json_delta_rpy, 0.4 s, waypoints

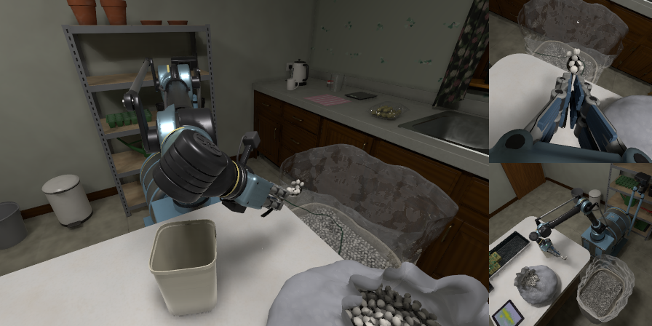R 943 30 1101, -19 75 -63, 97 25 0, 6. Camera 1275 -228 1425, -76 41 -50, 48 88 -1

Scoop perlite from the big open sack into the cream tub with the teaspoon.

{"arm": {"position": {"x": 10.6, "y": -103.7, "z": 6.0}, "rotation": {"roll": -0.4, "pitch": 0.2, "yaw": -8.4}, "grip": 0.00}}
